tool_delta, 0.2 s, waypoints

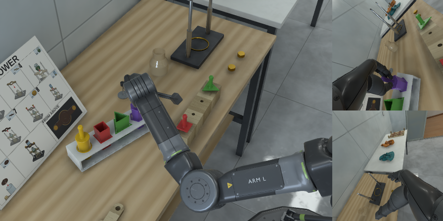R 336 600 1143, -74 62 25, 47 22 86, 96, tips 15 -12 123, 21 106 124, 4 106 125, -13 107 122, -28 104 102. L -81 923 926, -24 96 17, -10 15 -98, 4, tips 15 -36 124, 24 -55 125, 7 -55 126, -10 -43 56, -22 -42 51. Base. Camera 1800, 1 72 69, 100 -1 0

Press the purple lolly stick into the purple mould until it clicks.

R500500500500500500500 L497497490500500500496t502484494i498510496m499507497r500500500l500500500 B500500500
